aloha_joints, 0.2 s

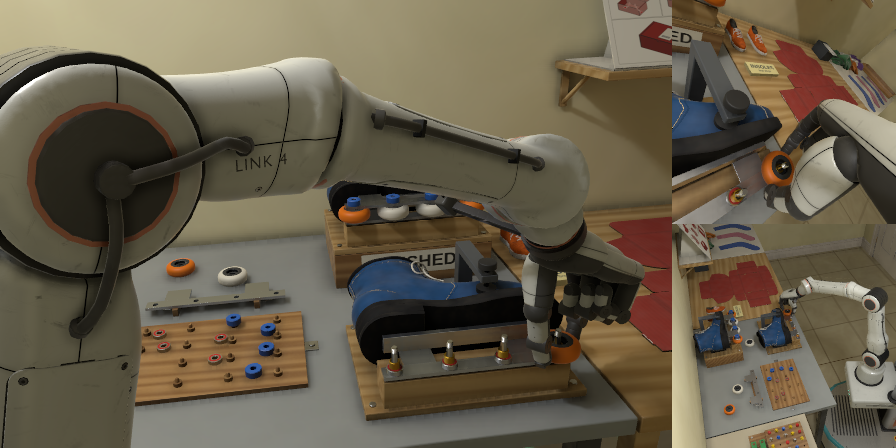R joints 40 8 102 -8 37 -13, 549 -384 84, 0 -1 -100, 78 -62 1, 32, tips 22 31 176, 21 104 178, 9 64 89, -14 61 79, -31 59 72. Torso joints 318. Base. Camera -110 -239 516, 90 20 -38, 19 -98 -5
[0.704, 0.143, 1.788, -0.138, 0.648, -0.224, 0.23, 0.022, 0.031, 0.176, 0.021, 0.104, 0.178, 0.009, 0.064, 0.089, -0.014, 0.061, 0.079, -0.031, 0.059, 0.072, 0.318, 0.000, 0.000, 0.000]

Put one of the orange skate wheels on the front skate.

[0.704, 0.144, 1.788, -0.138, 0.647, -0.223, 0.26, 0.022, 0.028, 0.177, 0.021, 0.107, 0.178, 0.009, 0.063, 0.089, -0.013, 0.061, 0.079, -0.032, 0.059, 0.072, 0.318, 0.000, 0.000, 0.000]
